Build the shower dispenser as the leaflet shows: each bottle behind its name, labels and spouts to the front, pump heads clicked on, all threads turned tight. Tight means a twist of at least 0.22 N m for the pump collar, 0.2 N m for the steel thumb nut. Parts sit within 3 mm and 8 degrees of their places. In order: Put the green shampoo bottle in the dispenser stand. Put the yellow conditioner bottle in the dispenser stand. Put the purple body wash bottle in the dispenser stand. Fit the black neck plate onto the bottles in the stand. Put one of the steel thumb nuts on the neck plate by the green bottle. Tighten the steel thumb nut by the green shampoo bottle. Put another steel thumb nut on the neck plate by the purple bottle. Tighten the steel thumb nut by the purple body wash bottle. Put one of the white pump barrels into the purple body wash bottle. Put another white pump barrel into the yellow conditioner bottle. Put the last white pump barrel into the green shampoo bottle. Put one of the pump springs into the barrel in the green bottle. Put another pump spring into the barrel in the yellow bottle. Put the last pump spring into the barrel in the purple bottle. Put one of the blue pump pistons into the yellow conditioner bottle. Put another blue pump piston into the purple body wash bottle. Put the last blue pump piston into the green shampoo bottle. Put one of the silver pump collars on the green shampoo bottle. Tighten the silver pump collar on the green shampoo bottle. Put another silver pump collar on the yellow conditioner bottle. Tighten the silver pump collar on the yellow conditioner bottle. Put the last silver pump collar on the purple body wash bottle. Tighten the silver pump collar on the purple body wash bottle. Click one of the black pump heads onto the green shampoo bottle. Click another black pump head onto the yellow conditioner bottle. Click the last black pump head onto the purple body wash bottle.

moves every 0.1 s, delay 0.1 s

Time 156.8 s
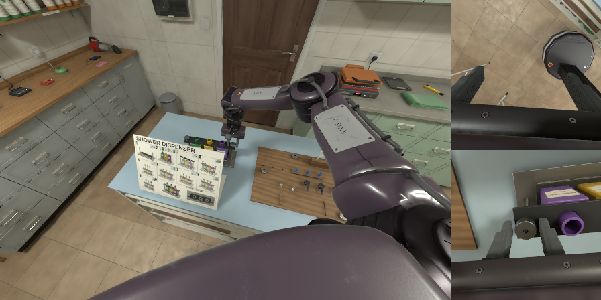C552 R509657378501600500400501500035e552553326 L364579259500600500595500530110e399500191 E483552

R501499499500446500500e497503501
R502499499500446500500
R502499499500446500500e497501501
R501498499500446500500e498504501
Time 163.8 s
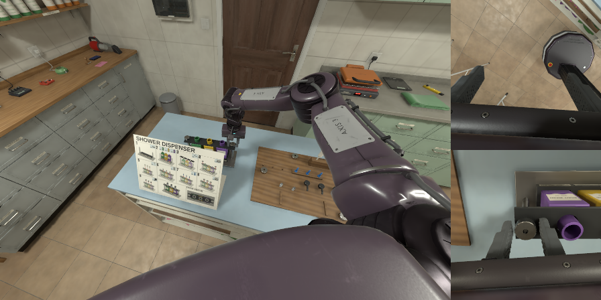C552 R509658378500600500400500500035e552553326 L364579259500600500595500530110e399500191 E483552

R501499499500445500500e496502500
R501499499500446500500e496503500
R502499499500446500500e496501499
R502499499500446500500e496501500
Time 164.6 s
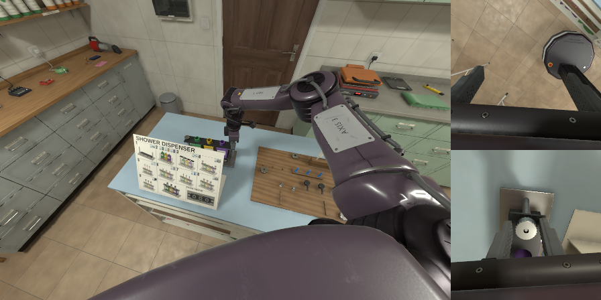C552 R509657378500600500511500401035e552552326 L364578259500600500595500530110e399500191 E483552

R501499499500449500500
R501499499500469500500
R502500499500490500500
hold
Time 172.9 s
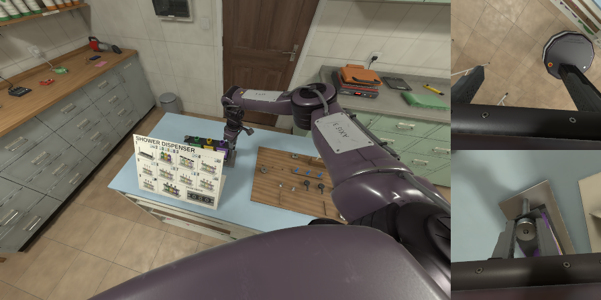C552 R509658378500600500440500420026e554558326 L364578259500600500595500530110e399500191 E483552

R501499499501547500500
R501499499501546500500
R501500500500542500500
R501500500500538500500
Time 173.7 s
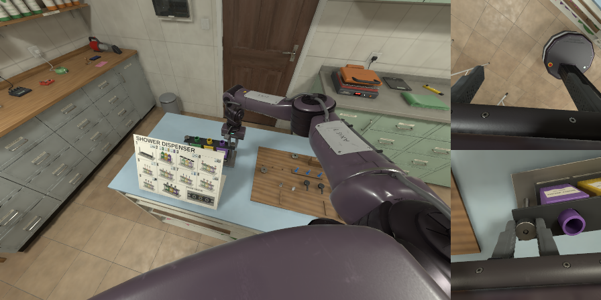C552 R509658378501600500408501540025e555564326 L364578259500600500595500530110e399500192 E483552

R501500500500536500500e496501499
R501500500501536500500e497498500
R501500500501536500500
R501500500501536500500e496501500
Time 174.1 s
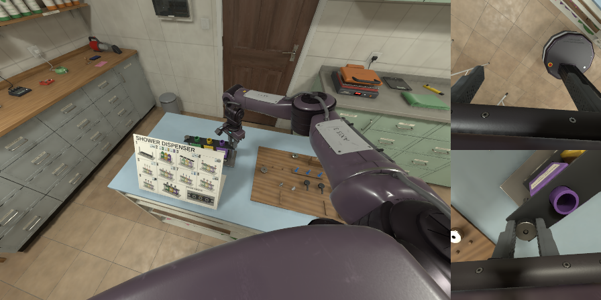C552 R509658378501600500438500578025e555564326 L364578259500600500595500530110e399500192 E483552

R501500500500536501500
R502500500500536501500e499501499
R502500500501536500500e498498500
R502500500501536500500
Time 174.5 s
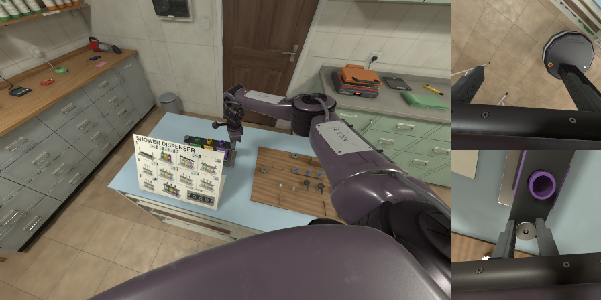C552 R509658378500600500495500600025e555564326 L364578259500600500595500530110e399500192 E483552

R501499499500537500500e497501499
R501499499500536500500
R501499499500527500500
R502500499500517500500
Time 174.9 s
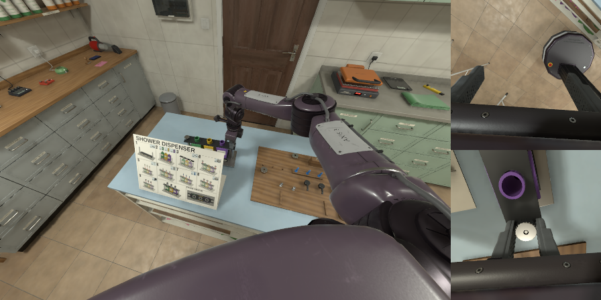C552 R509658378500600500543500590025e555565325 L364578259500600500595500530110e399500191 E483552

R502500499500512500500e495499500
R502500499501512500500
R502500499501512500500e497498501
R502500499500514500500
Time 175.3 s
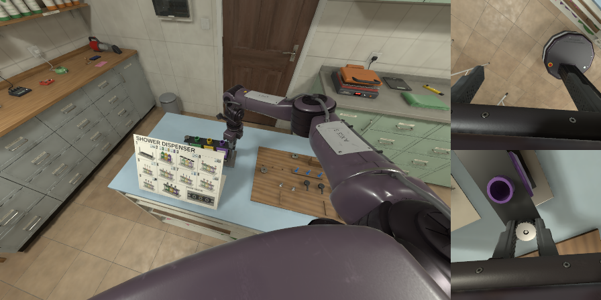C552 R509658378500600500557499582024e555565326 L364579259500600500595500530110e399500191 E483552

R502500499500523500500
R502500499500530500500e495498500
R502500499500521500500
R501499499500492500500e497504499
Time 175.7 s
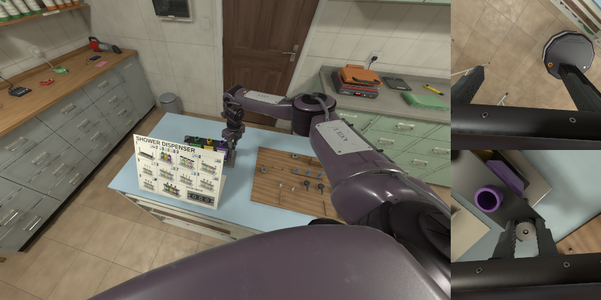C552 R509658378500600500582500558025e555564326 L364579259500600500595500530110e399500191 E483552

hold
hold
hold
hold
R501499499500511500500e496498499
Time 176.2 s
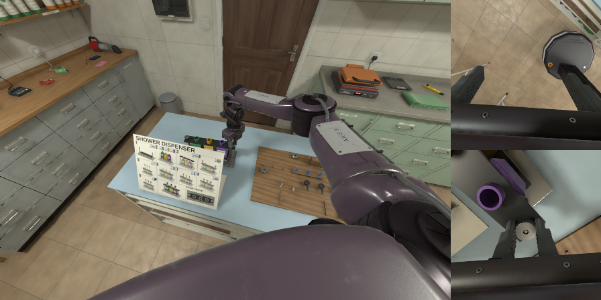C552 R509657378501600500574500567024e555565326 L364578259500600500595500530110e399500191 E483552

R502499499500522500500
R502499499501527500500e496500501
R502499499501526500500e496497501
R501499499500516500500
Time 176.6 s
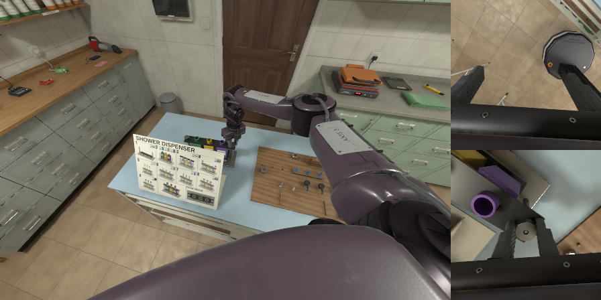C552 R509658378501600500589499546026e555564326 L364578259500600500595500530110e399500191 E483552

hold
hold
hold
hold
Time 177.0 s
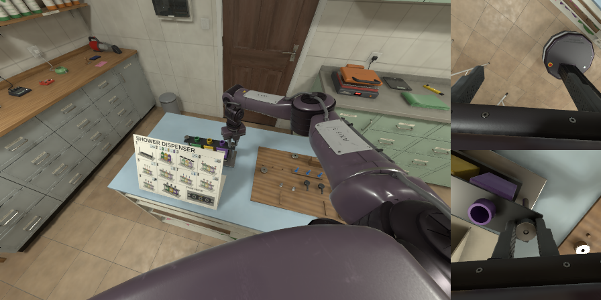C552 R509658378501600500594499533026e555564326 L364579259500600500595500530110e399500191 E483552

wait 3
R501499498500501501510
hold
R501499498500501500500
hold
R501499499
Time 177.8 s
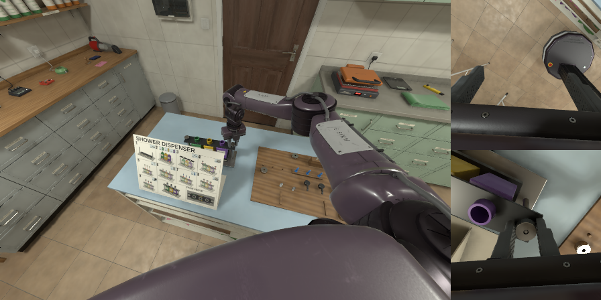C552 R509658378501600500595500532036e555564326 L364578259500600500595500530110e399500191 E483552

R501499499
hold
R502497499500500500503
R505487499e503488500
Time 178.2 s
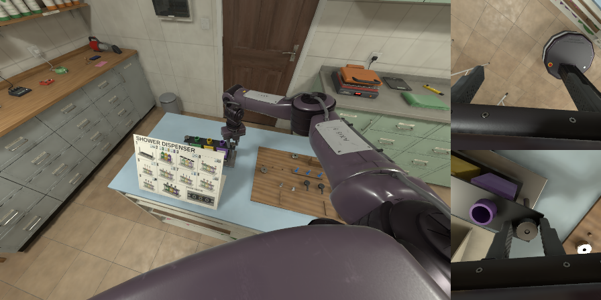C552 R509658378501600500595500532039e555564326 L364579259500600500595500530110e399500191 E483552

R512477498501500500503e512477501
R532481495
R550490493
R559497492499499501500
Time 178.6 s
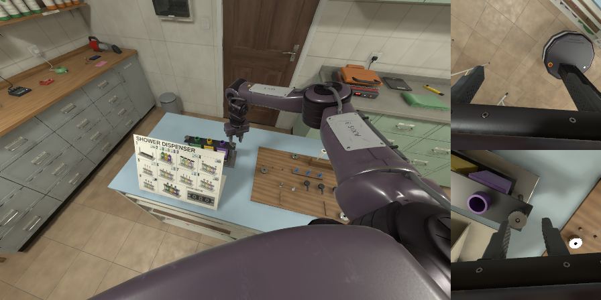C552 R519651377501600501595499532042e569557325 L364579259500600500595500530110e400500191 E483552

R560499493
R560500493e539495485
R558500493e535495483
R557499493500499500500e533498483
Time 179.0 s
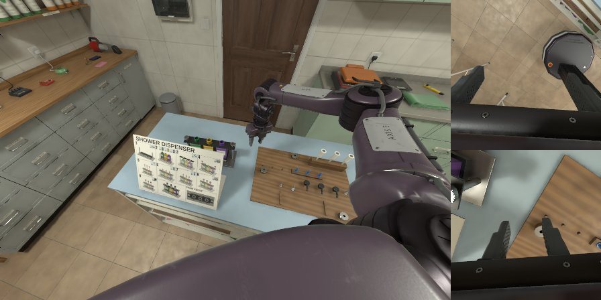C552 R541650375500600500595500533042e583555320 L364578259500600500595500530110e398500191 E483552

R558500492e530497481
R559500493
R559500493
R558500493
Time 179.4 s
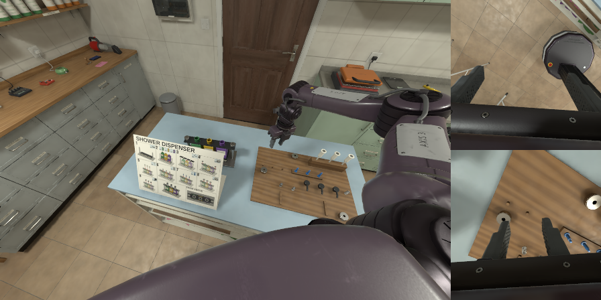C552 R567650372500600500594500534042e598554311 L364579259500600500595500530110e398500191 E483552

R558500493500499500500
R558500493
R558500492
R558499492
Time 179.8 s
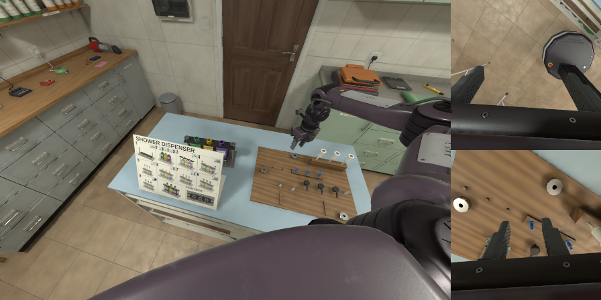C552 R596651369499600500594501534042e609554300 L364579259500600500595500530110e398500191 E483552

R558499493
R557500493500499499500
R556500493e498500503
R553499493e495502507
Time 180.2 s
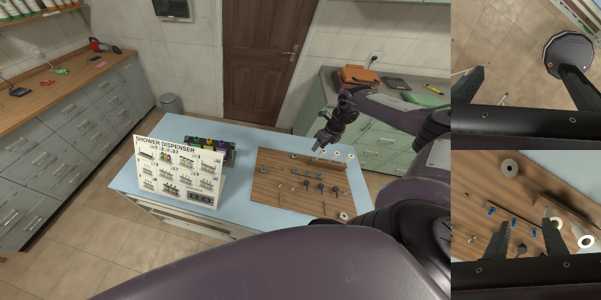C552 R621651367500600500594501535042e610555299 L364579259500600500595500530110e398500192 E483552

R547498495e490505510
R535499495e489505512
R523499496
R511499497
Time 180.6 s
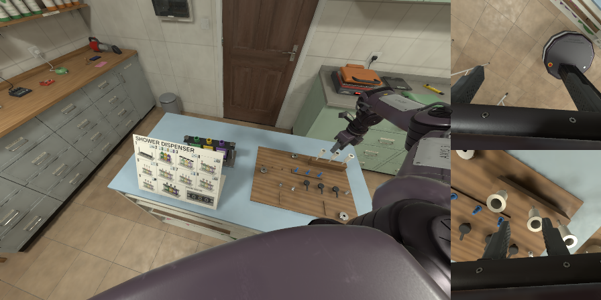C552 R639651365499600500594501535042e607556302 L364578259500600500595500530110e398500192 E483552

R502499498
R499499498500500500500
hold
hold
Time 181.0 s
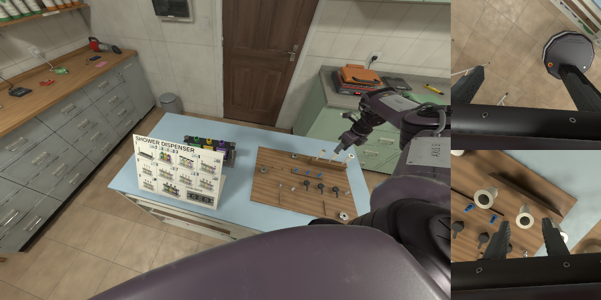C552 R642651365500600500593500536042e606557303 L364578259500600500595500530110e398500192 E483552

hold
hold
R498498498
R497498498
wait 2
